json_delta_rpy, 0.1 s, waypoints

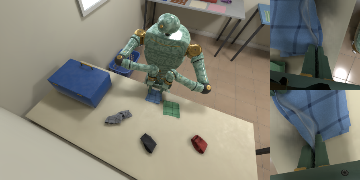R 451 19 23, 40 12 -91, 92 0 40, 4. L 418 112 31, 24 -18 -96, -97 -1 -24, 3. Base. Camera 1077 148 960, -51 -23 -83, -42 91 1

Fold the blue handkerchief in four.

{"right": {"position": {"x": 1.3, "y": -0.6, "z": -0.7}, "rotation": {"roll": 0.0, "pitch": 0.1, "yaw": 0.0}}, "left": {"position": {"x": 0.4, "y": 0.8, "z": 0.0}, "rotation": {"roll": 0.1, "pitch": 0.2, "yaw": -0.2}, "grip": 0.03}, "base": {"forward": 0.0, "left": 0.2, "turn_left": 0.0}}
